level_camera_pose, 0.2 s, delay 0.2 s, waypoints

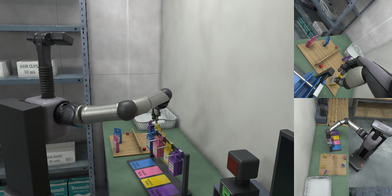R 54 478 1309, -1 100 1, -32 -1 95, 14, tips 13 26 105, 20 53 106, 5 53 105, -8 34 55. Base. Camera 721, 0 26 97, 100 -1 0
R514620577499600501468499595014t500500500i500500500m500500500r500500500 B500500500

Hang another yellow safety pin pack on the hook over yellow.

R517620583500600501540499592014t499499500m502500500
